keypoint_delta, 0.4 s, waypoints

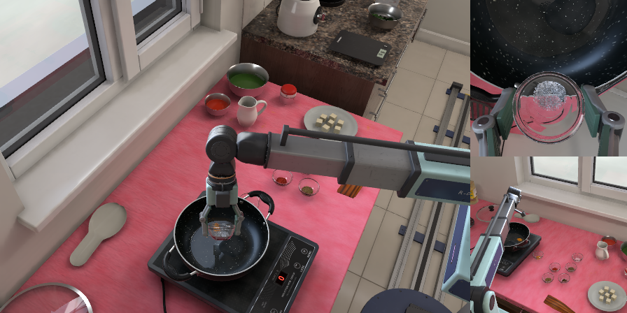R 17 902 575, 3 92 -39, 100 0 7, 65. Camera 1095, 4 74 67, 100 -6 0

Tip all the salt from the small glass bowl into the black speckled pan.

R507527551488439429469439405
